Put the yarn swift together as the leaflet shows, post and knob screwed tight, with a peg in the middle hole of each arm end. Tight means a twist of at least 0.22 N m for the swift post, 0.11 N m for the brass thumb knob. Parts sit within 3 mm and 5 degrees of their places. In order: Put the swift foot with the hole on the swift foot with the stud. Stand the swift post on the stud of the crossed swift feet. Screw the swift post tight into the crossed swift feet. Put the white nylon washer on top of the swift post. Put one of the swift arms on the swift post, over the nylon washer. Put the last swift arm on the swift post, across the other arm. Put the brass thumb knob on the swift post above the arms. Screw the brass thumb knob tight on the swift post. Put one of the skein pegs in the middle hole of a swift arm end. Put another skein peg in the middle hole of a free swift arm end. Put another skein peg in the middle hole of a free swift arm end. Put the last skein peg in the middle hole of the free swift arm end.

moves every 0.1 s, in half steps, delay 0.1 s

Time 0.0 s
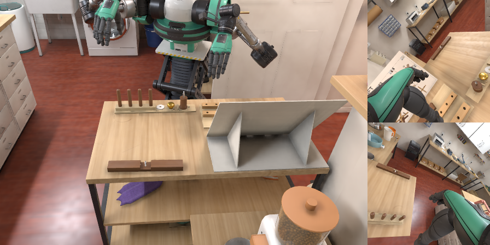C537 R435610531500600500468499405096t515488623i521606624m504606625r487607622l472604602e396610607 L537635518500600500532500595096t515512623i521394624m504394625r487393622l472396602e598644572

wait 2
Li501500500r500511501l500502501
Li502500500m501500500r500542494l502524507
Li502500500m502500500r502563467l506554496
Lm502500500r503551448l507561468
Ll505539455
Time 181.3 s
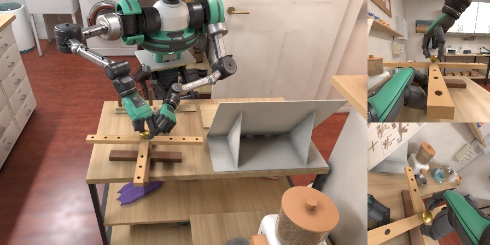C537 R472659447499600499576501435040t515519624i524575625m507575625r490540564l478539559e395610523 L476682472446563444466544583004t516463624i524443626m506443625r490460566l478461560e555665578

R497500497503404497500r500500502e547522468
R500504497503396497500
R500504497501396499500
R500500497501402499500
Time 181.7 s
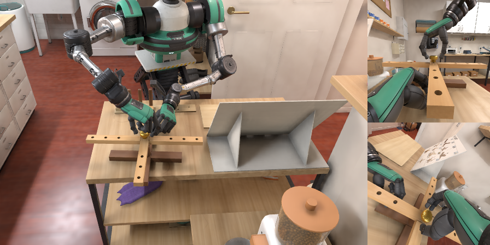C537 R472659447499600499600501503040t515519624i524575625m507575625r490540566l478539560e405613517 L476682472446563444466544583004t516462624i524443626m506443625r490460566l478461560e555665578

R500500500501434499500
R501500501503472500500
Lt492514501
hold
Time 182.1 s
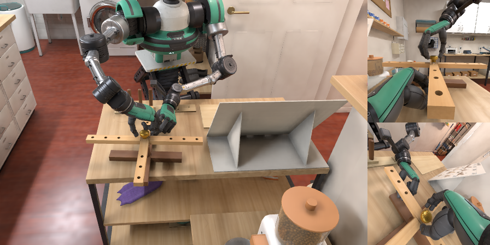C537 R472659447500600500591500542040t515519624i524575625m507575625r490540566l478539560e422615510 L476682472446563444466544583004t516463624i524443626m506443625r490460566l478461560e555665578

Rt500502500i500499500m499499500
R500500497500502500500t500505500i500493500m499493500
R499500499500504500500m500490500
R499500499500506500500t500504500m500495500
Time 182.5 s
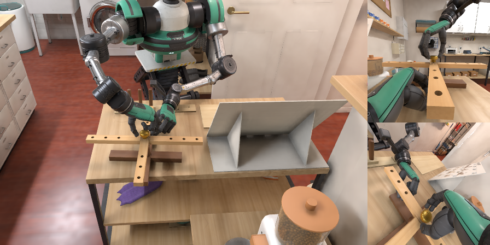C537 R472659447500600500591500541034t515522624i524571625m506571625r490540566l478539560e422614510 L476682472446563444466544583005t516463624i524443626m506443625r490460566l478461560e555665578

R499502499500508500500t500504500i500496500m500496500 Lt492513502
R499502499500514500500t500504500m500501500
R499500499500520500500t500503499i499499499m500498499 Lt492512502
R499500499501548501500t501517495i498492497m500491496r500500498l501500498e438494524
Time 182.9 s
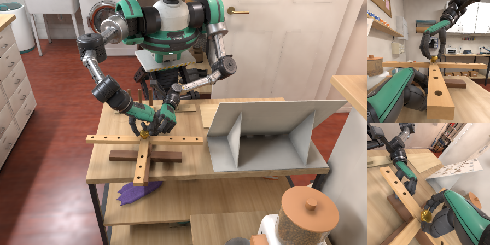C537 R472659447500600500595500531027t515526624i524567625m506569626r490540566l478539560e417615512 L476682472446563444466544583005t516463624i524443626m506443625r490460566l478461560e555665578

R500502500501582501500t502524492i498488497m499486495r500500497
R500500500500598500500t503524492i499488497m499486495l501500497
R500500500497598500500t503527490i498486496m499485494r500500497
R500500500497596500500t504529489i498486495m500484494r500500497l501500497e444482535
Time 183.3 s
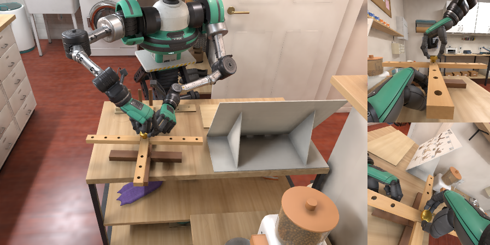C537 R472659447499600500594501465023t515528624i524566625m506567625r490540563l479539557e400613520 L476682472446563444466544583005t516463624i524443626m506443625r490460566l478461560e555665578

R503500500500592500500t503527490i498487496m500486494r500500497
R501500499500590500500t503524492i498488497m500487495r500500497l500500498
R501500499499590501500t503522493i498490497m500488496r500501497l500500498 Lt492512502
R503500500499592501500t503518494i498491497m500490496l500500498
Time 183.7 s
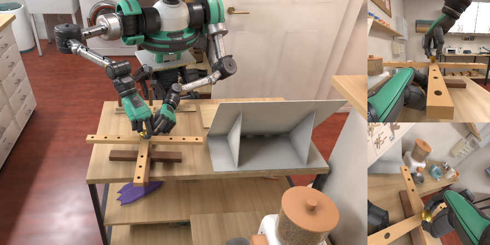C537 R472659447500600501558501419023t515528624i524566625m506567625r490540560l479539554e395611523 L476682472446563444466544583005t516463624i524443626m506443625r490460566l478461560e555665578

R503500500499598501500t502516495i499492498m500491497r500501498l500501498
R503500497500604503500t502514496i499493498m500492497e555482466
R503500497500606503500m500491497r499501498l500501499
R503500497499608504500t503516496i499492498m499490497l500501499
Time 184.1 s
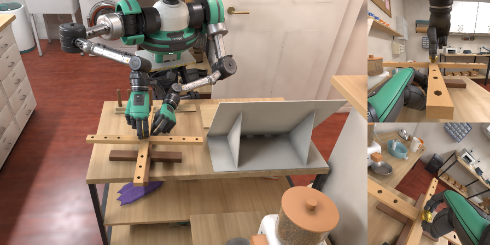C537 R473659447501600500478501402024t514527624i524566625m506567625r490541557l479540552e405607517 L476682472446563444466544583005t516463624i524443626m506443625r490460566l478461560e555665578

R503500497500608503500t503518495r500501499e597490460 Lt493511502
R503500497500606503500t503520494i498492498m499489496r500502499l500501499
R503500497500606503500t503519494m500490496
R503500497501602504500e604506481
